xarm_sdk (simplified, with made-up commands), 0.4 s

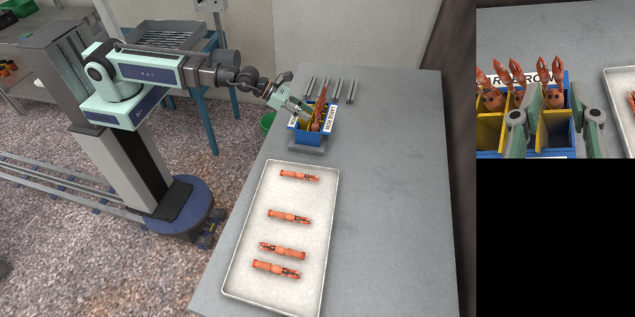R 772 52 161, 87 0 -48, -1 -100 -2, 30. Base. Camera 929 -712 799, -35 59 -73, 92 37 -15
arm.set_servo_cartesian([772.1, 51.8, 160.5, -177.6, -61.0, -2.7])
arm.set_gripper_position(262)
base.move(0.0, 0.0, 0.0)

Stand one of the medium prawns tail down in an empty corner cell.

arm.set_servo_cartesian([763.0, -12.2, 157.3, -173.5, -35.9, -11.5])
arm.set_gripper_position(289)
